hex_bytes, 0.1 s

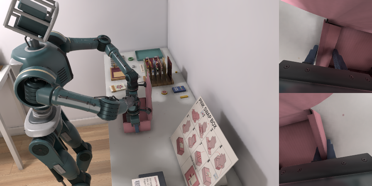R -69 1011 1123, 8 100 1, 9 0 -100, 9. L -88 994 1328, 0 100 -1, 9 -1 -100, 44. Base. Camera 1027, -3 56 83, 100 6 0

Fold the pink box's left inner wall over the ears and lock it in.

800800800800800800F378037DE826800800800A18800800800
